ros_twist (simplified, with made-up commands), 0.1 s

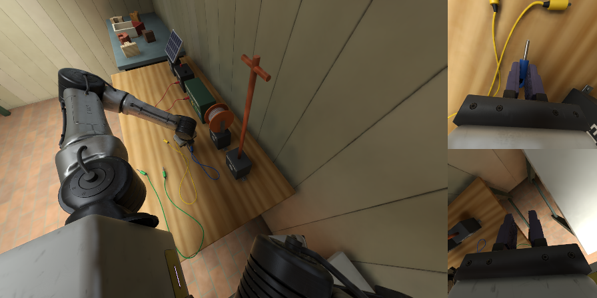R 296 -30 338, 43 -21 -88, -44 -90 0, 23. L 216 549 58, -12 37 -92, 95 30 0, 13. Base. Head 63 57. Camera 191 62 680, 24 48 -84, 89 -45 0

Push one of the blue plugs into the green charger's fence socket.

right_twist: {linear: {x: 0.000, y: 0.000, z: 0.000}, angular: {x: 0.00, y: 0.00, z: 0.00}}
right_gripper: {position: 0.023}
left_twist: {linear: {x: 0.018, y: 0.060, z: 0.028}, angular: {x: -0.01, y: 0.00, z: -0.71}}
left_gripper: {position: 0.000}
cmd_vel: {linear: {x: 0.000, y: 0.000}, angular: {z: 0.00}}
head: {pan: 0.00, tilt: 0.00}
